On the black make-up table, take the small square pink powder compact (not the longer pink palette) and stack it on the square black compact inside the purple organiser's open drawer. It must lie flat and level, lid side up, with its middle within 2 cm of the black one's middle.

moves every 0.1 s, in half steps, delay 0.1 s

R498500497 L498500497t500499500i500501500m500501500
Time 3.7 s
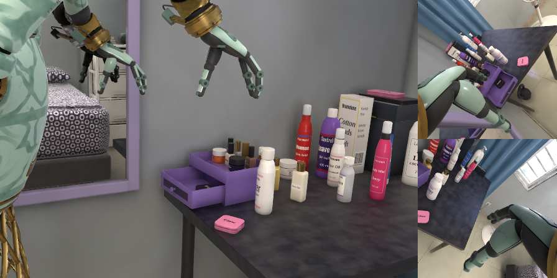C514 R508525431500600500596500527080t513490603i518589604m503590605e464474373 L448536498500600500404500473080t513510603i518411604m503411605e427464449

R501498495 L514508492497494499500t500495501i500505501m500505500
R506496490 L539524487495486499500t500496501
R510496485 L562536483493478495500t500495501i500503501m500501500
R512496484 L578546476490472494500t500498500i500501500m500502500
R510494485 L585552472489468493500e537524497
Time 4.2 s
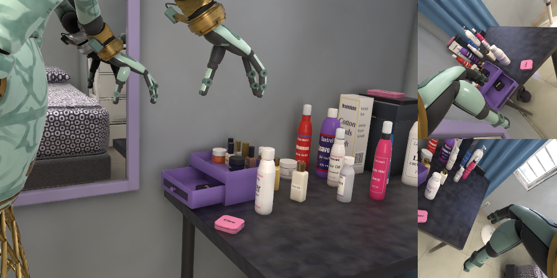C514 R510524430500600500596500527080t513490603i518589604m503590605e465474371 L459542495502600495408500461077t513505604i518416605m504414605e432467447

R508494486 L587554471488468491500e522514510
R506496490 L585552472489468488500e523518517
R502496492 L585550472489466488500e532526516
R500498493 L588550472489466488500e542536508
R501498495 L590550471490466487500e548548500
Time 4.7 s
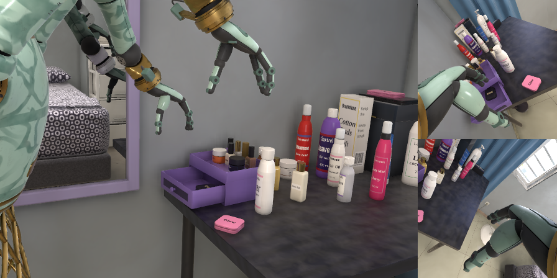C514 R513523427500600500596500527080t513490603i518589604m503590605e466475370 L484557488513598486424501435076t513505604i518416605m504416605e441473448

L588548472493468488500e549554493
L582542474493472488500
L567534480494476490500
L549526485495482491500
L529516490499488494500
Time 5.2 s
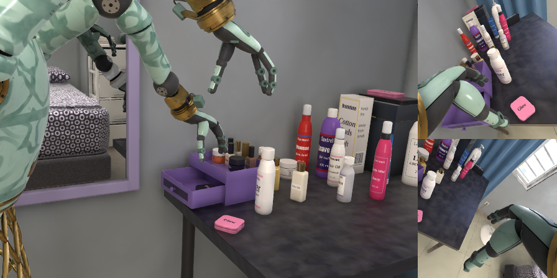C514 R513523427500600500596500527080t513490603i518589604m503590605e466475369 L506569482526595484444501417076t513505604i518416605m504416605e452486445

L511504496
hold
L497498499499500498500
hold
L497500499
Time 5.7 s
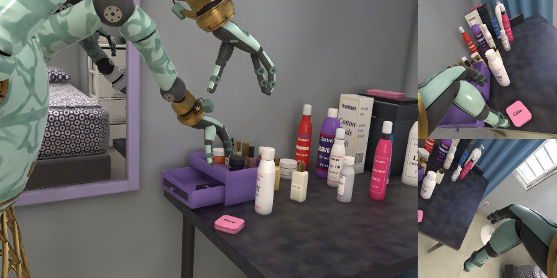C514 R513522427500600500596500527080t513490603i518589604m503590605e466475369 L509570481528595484448502415076t513505604i518416605m504416605e454490444

hold
hold
R494502494 L496500498
hold
L496498498
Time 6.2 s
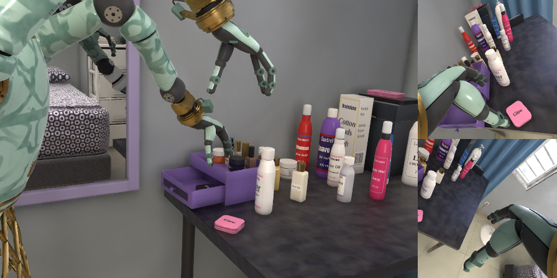C514 R513523427500600500596500527080t513490603i518589604m503590605e466474369 L509570481529595484448502415076t513505604i518416605m504416605e454490444

L496498498
hold
L497502499
R497508499e505514504 L497510499e503514505
R497524499e505528504 L496522498e503526505
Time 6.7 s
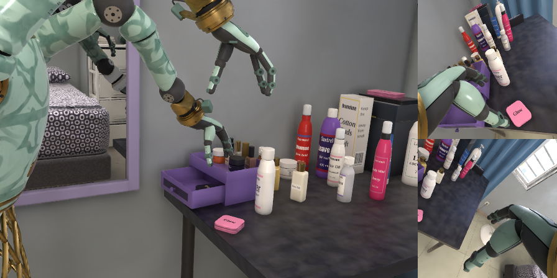C514 R513523427500600500596500527080t513490603i518589604m503590605e466474369 L509570481529595484448502415076t513505604i518416605m504416605e454490444

R496538498e505540504 L498536497e503540505
R496548498e506546503 L499548498e505552504
R498550497e506548503 L497550499e506554503
R498544497e505546504 L496542498e503546505
R496540498e505546504 L496538498e503544505
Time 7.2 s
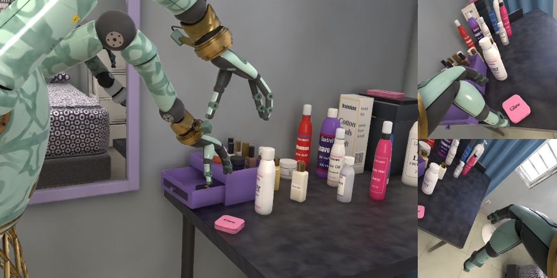C514 R513536427500600500596500527080t513490603i518589604m503590605e466486369 L509583481529595484448502415076t513505604i518416605m504416605e455503444

R496538498e505546504 L496536498e503544505
R496540498e506546503 L497540499e503546505
R497538499e505546504 L497538499e503544505
R499538498e505546504 L499536498e501542506
R498532497e504544502 L498532497e500536507
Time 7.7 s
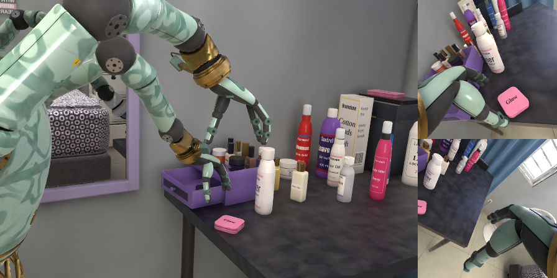C514 R513546427500600500596500527080t513490603i518589604m503590605e466495369 L509593481529595484448502415076t513505604i518416605m504416605e455512443

R496518498e502534503 L496520498e498526508
Le500512507
L497498499
hold
hold
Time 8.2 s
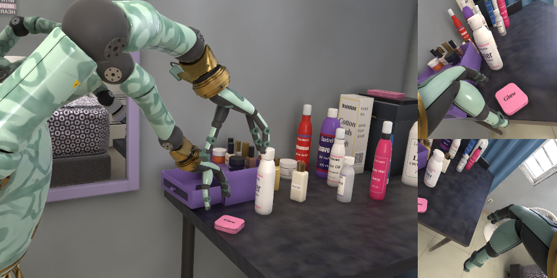C514 R513549427500600500596500527080t513490603i518589604m503590605e466501369 L509596481529595484448502415076t513505604i518416605m504416605e454516444

R499502498
L503510498
L513530495
L521546492501500502500
L524548493
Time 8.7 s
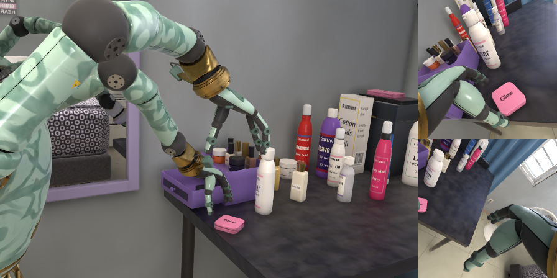C514 R513549427500600500596500527080t513490603i518589604m503590605e466501369 L511601480528595485447502415076t513505604i518416605m504416605e456519444

L519542493
L513530495
L504518495
L501508497
hold
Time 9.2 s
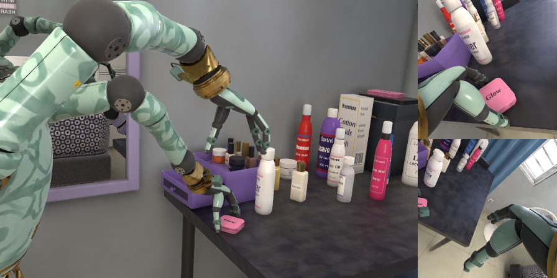C514 R513549427500600500596500527080t513490603i518589604m503590605e466501369 L515610479528595485448502415076t513505604i518416605m504416605e459530444

hold
hold
Lt500491500i500508500m500508500
Lt500487500i500513500m500512500
Lt500487500i500512500m500512500
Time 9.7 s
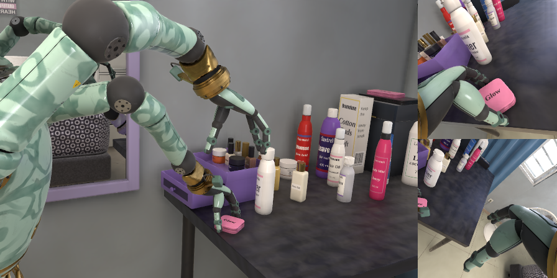C514 R513549426500600500596500527080t513490603i518589604m503590605e466501369 L516610479528595485448502415062t513498604i518424605m504422605e459530444

L496500498t500487500i500512500m500512500
Lt500498500i500501500m500505500
Lt500493500i500503500m499500500
Lt500487500i500506500m500501500
Lt501484499i500508500m500502500
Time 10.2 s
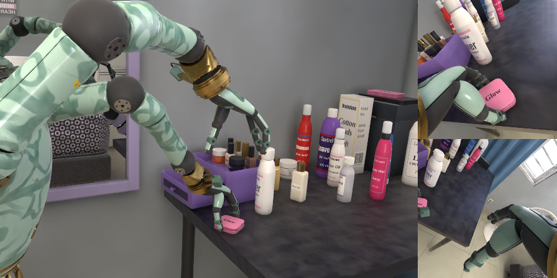C514 R513549426500600500596500527080t513490603i518589604m503590605e466501369 L516610479528595485447502415056t513496604i518427605m503427605e459530444

hold
Li499509500m500504500
hold
hold
L491478508500494500500
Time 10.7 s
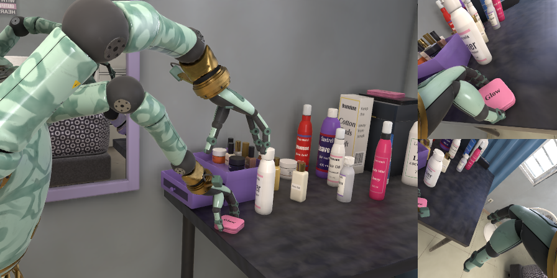C514 R513549426500600500596500527080t513490603i518589604m503590605e466501369 L515610479528595485448502415055t513494604i517426605m504426605e459530444

L481454520498486501500
L472436532497480499500
L464426542497474499500
L460426546498470501500
L459434549497466502500
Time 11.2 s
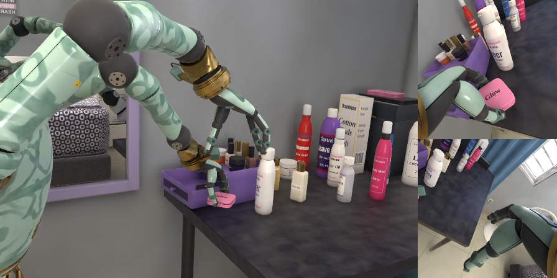C514 R513549427500600500596500527080t513490603i518589604m503590605e466501369 L509595488530595488464500407055t513494604i517426605m503426606e455518446

L461446548498466501500
L463458544498466501500
L467468542500466500500
L470476540500466500500
L475482537501466502500e504506511
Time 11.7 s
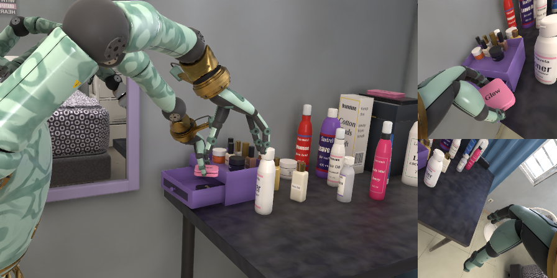C514 R513549427500600500596500527080t513490603i518589604m503590605e466501369 L499583501532595497496498400055t513494604i517426605m503426606e450509449

L479486535503464501500e509512511
L481490534503466501500e514520508
L484494532503466501500e517526509
L487498530504466502500e519530512
L489498529504466502500
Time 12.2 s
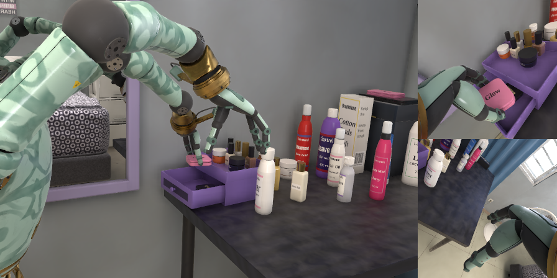C514 R513549427500600500596500527080t513490603i518589604m503590605e466501369 L495580512530595508529499404055t513494604i517426605m503426606e451511451

L492500526504468500500t500487499i500510500
L493502520504472500500
L494504513503480501500
L495504507500486500500
L497502502500492500500
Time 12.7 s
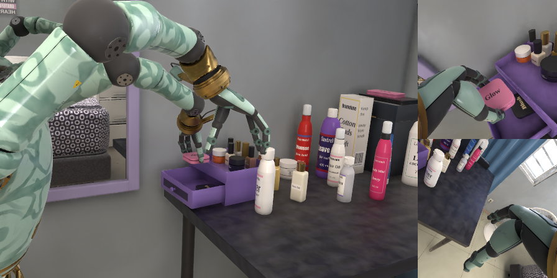C514 R513549427500600500596500527080t513490603i518589604m503590605e466501369 L493581519526595518553502415055t512494604i517426605m503426606e455519455

L496500498
L496500498502500499500
hold
L498498497
L498502497
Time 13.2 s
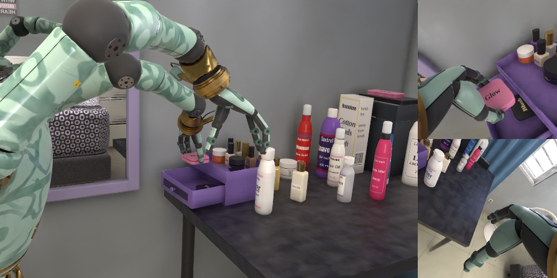C514 R513549427500600500596500527080t513490603i518589604m503590605e466501369 L493581519525595519554502416055t512494604i518426605m503426606e456520455

L498518497
L498538497
L498552497
L499560498499500498500
L499556498
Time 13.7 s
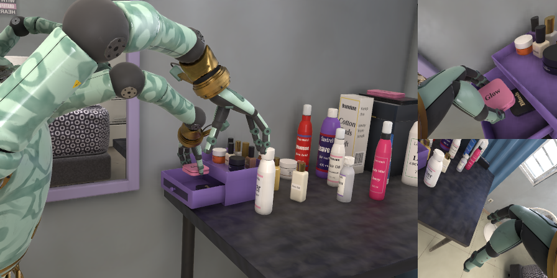C514 R513549427500600500596500527080t513490603i518589604m503590605e466501369 L493591519525595519554502416055t512494604i518426605m503426606e458524455

L500546500
L506532503
L511518507
L517508509
L518504511
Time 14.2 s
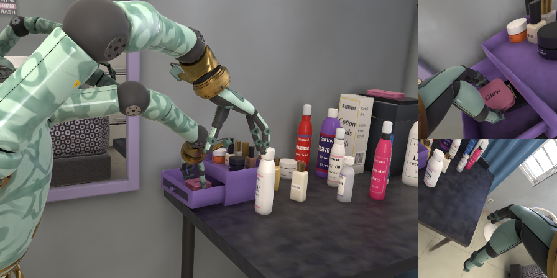C514 R513549427500600500596500527080t513490603i518589604m503590605e466501369 L496601521526595518555501416055t512494604i518426605m503426606e459534459

L517502509
L513500506
L506502503
L503504501
hold
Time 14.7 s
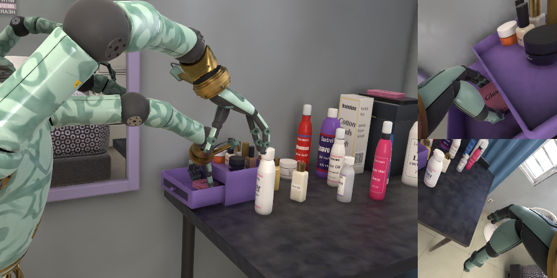C514 R513549427500600500596500527080t513490603i518589604m503590605e466501369 L501603524526595518554501416055t512494604i518426605m503426606e459540464

hold
hold
hold
hold
L493498495
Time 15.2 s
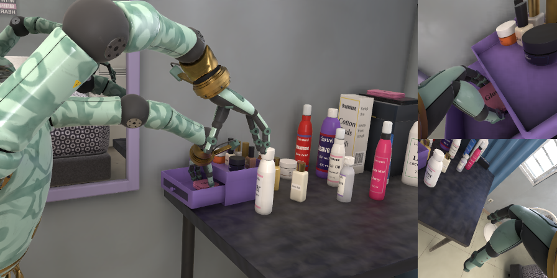C514 R513549427500600500596500527080t513490603i518589604m503590605e466501369 L501603524526595518554501416055t512494604i518426605m503426606e459542465

Lt502486500i500509500m500504499
hold
hold
Lt500493500i500505500m500502500
Lt499500499i499500500m500500501
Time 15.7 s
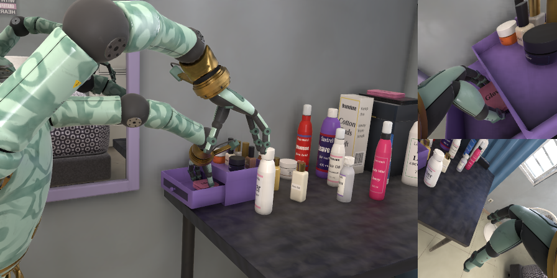C514 R513549427500600500596500527080t513490603i518589604m503590605e466501369 L501603524526595518554501416055t513494605i518426605m503426605e459541465

Lt499502499i500498500m500498500
Lt500502500i500497500m500497500
Lt500503500i500496500m500496500
Lt500507500i500494500m500493500
Lt500506500m500495500
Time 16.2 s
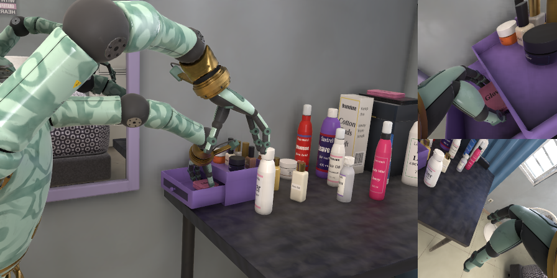C514 R513549427500600500596500527080t513490603i518589604m503590605e466501369 L501603524526595518554501416063t512498604i518422605m503422606e459541465

L495498496
hold
hold
L492490493
L488478491
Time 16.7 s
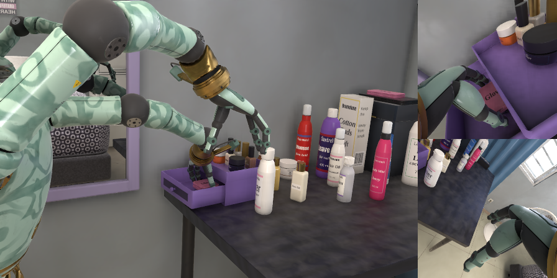C514 R513549427500600500596500527080t513490603i518589604m503590605e466501369 L501603524526595518554501416072t512503604i518418605m503418606e459541465

L481466488
L477454483
L470442480
L464432477
L463428475
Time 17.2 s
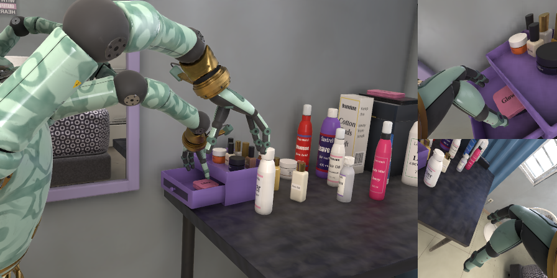C514 R513549427500600500596500527080t513490603i518589604m503590605e466501369 L494588520526595518554501416072t512503604i518418605m503418606e457524456

L463432475
L466442478
L474454483
L484470488
hold
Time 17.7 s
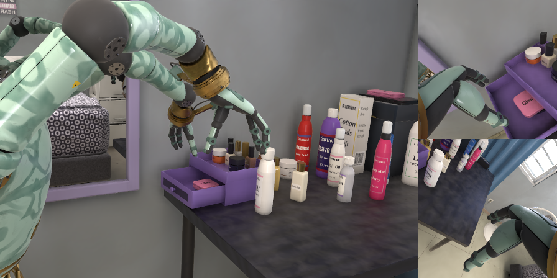C514 R513549427500600500596500527080t513490603i518589604m503590605e466501369 L487574515526595518554501416072t512503604i518418605m503418606e452513449

L496498498
hold
hold
hold
hold
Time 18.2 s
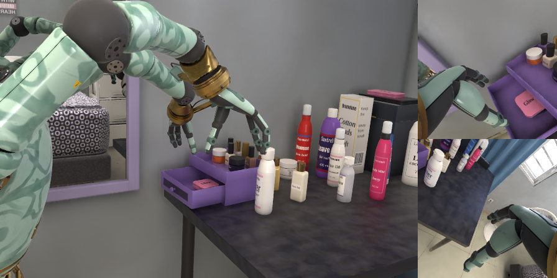C514 R513549427500600500596500527080t513490603i518589604m503590605e466501369 L487574515526595518554501416072t512503604i518418605m503418606e452512448

L499500498
hold
L499500498
hold
hold
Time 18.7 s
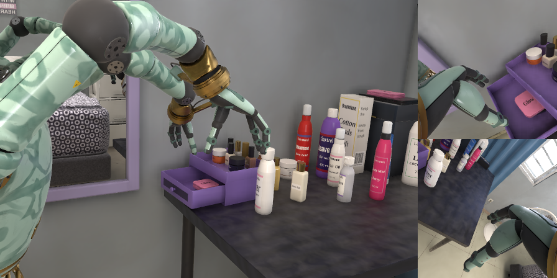C514 R513549427500600500596500527080t513490603i518589604m503590605e466501369 L487574515526595518554501416072t512503604i518418605m503418606e452512449

hold
hold
hold
hold
hold
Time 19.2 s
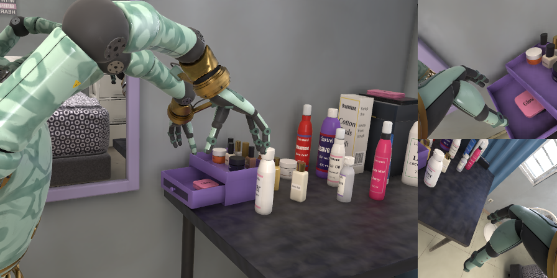C514 R513549427500600500596500527080t513490603i518589604m503590605e466501369 L487574515526595518554501416072t512503604i518418605m503418606e452512449

hold
hold
hold
hold
hold
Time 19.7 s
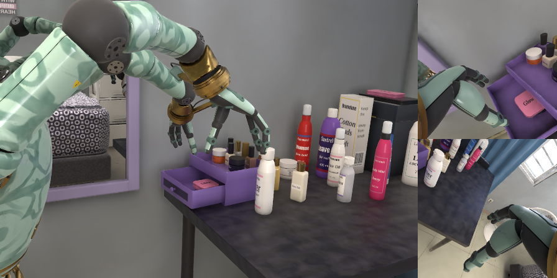C514 R513549427500600500596500527080t513490603i518589604m503590605e466501369 L487574515526595518554501416072t512503604i518418605m503418606e452512449

hold
hold
hold
hold
hold
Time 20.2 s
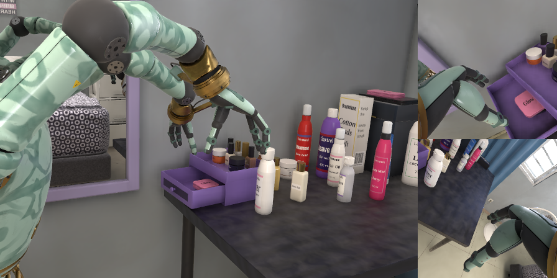C514 R513549427500600500596500527080t513490603i518589604m503590605e466501369 L487574515526595518554501416072t512503604i518418605m503418606e452512449

done
